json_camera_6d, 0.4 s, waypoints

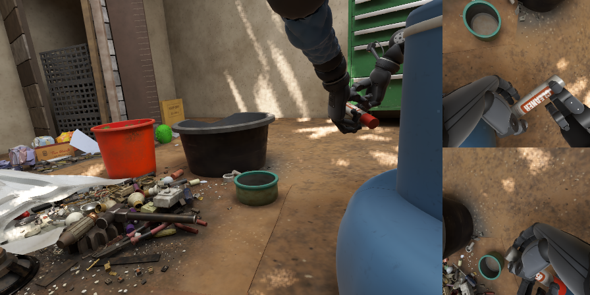R 399 -137 813, -87 48 15, 49 74 46, 23, tips 16 29 123, 26 69 124, 6 70 124, -13 42 57. L 401 -92 733, 93 27 25, 35 -85 -40, 44, tips 17 -17 123, 26 -77 124, 6 -77 125, -13 -40 66. Camera 398, -10 -97 -24
{"right": {"position": [0.399, -0.137, 0.813], "rotation": [-0.107, -0.471, 0.875, 0.488, 0.742, 0.459], "gripper": 0.023, "thumb": [0.016, 0.029, 0.123], "index": [0.026, 0.069, 0.124], "middle": [0.006, 0.070, 0.124], "ring": [-0.013, 0.042, 0.057]}, "left": {"position": [0.401, -0.092, 0.733], "rotation": [-0.107, -0.460, 0.881, 0.352, -0.847, -0.399], "gripper": 0.044, "thumb": [0.017, -0.017, 0.123], "index": [0.026, -0.077, 0.124], "middle": [0.006, -0.077, 0.125], "ring": [-0.013, -0.040, 0.066]}}

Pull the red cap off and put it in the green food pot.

{"right": {"position": [0.399, -0.138, 0.813], "rotation": [-0.107, -0.471, 0.876, 0.488, 0.742, 0.459], "gripper": 0.009, "thumb": [0.019, 0.049, 0.116], "index": [0.025, 0.057, 0.121], "middle": [0.006, 0.061, 0.121], "ring": [-0.013, 0.042, 0.058]}, "left": {"position": [0.407, -0.074, 0.704], "rotation": [-0.113, -0.463, 0.879, 0.356, -0.845, -0.399], "gripper": 0.044, "thumb": [0.017, -0.017, 0.123], "index": [0.027, -0.078, 0.124], "middle": [0.006, -0.078, 0.124], "ring": [-0.013, -0.040, 0.066]}}
